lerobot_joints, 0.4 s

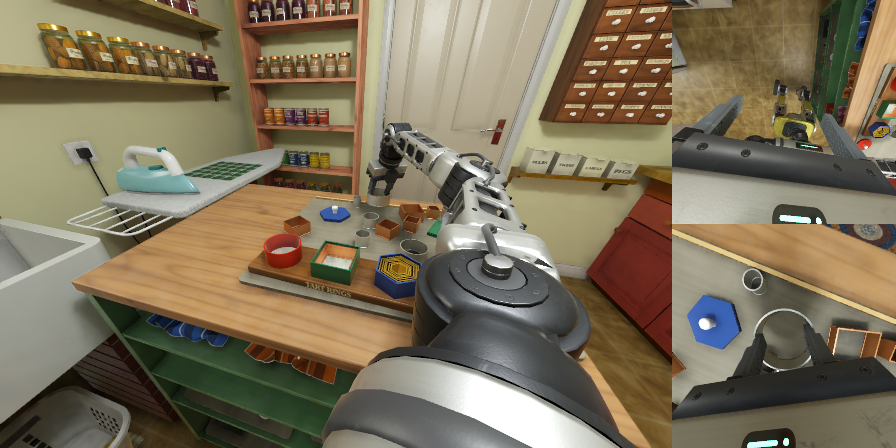R joints 84 89 -70 49 -100 81 0, 328 -769 100, 26 -23 -94, -66 -75 0, 53. L joints 167 10 -147 58 -18 115 -156, 366 170 456, 0 0 -100, 0 -100 0, 110. Torso joints 462. Base. Head -59 30. Camera 86 -78 385, 44 -75 -49, -86 -51 0
{"right_j1.pos": 84.0, "right_j2.pos": 89.1, "right_j3.pos": -69.6, "right_j4.pos": 48.6, "right_j5.pos": -99.8, "right_j6.pos": 80.5, "right_j7.pos": -0.4, "right_grip.pos": 48, "left_j1.pos": 167.0, "left_j2.pos": 10.5, "left_j3.pos": -146.6, "left_j4.pos": 58.1, "left_j5.pos": -17.5, "left_j6.pos": 115.3, "left_j7.pos": -156.2, "left_grip.pos": 100, "t1.pos": 461.7, "forward.pos": 0.0, "left.pos": 0.0, "turn_left.pos": 0.0, "pan.pos": -59.2, "tilt.pos": 29.6}

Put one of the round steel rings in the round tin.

{"right_j1.pos": 81.6, "right_j2.pos": 97.2, "right_j3.pos": -69.1, "right_j4.pos": 74.9, "right_j5.pos": -92.4, "right_j6.pos": 82.1, "right_j7.pos": 0.8, "right_grip.pos": 49, "left_j1.pos": 167.0, "left_j2.pos": 10.5, "left_j3.pos": -146.6, "left_j4.pos": 58.2, "left_j5.pos": -17.5, "left_j6.pos": 115.3, "left_j7.pos": -156.1, "left_grip.pos": 100, "t1.pos": 461.7, "forward.pos": 0.0, "left.pos": -0.1, "turn_left.pos": 0.0, "pan.pos": -59.2, "tilt.pos": 29.6}
